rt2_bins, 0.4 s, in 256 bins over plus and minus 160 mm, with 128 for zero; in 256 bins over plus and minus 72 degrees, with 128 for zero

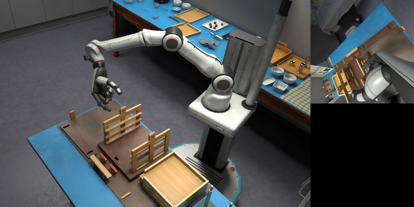R 531 -361 271, 5 97 -24, 46 -24 -86, 60, tips 22 10 176, 22 121 178, 9 62 106, -14 57 94, -30 55 84. Base. Camera 1356 468 1255, -63 -43 -65, -62 78 7

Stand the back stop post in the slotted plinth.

0 198 136 128 94 90 155 191 128 137 128 128 116 128 128 128 128 128 128 128 128 128 128 128 128 128
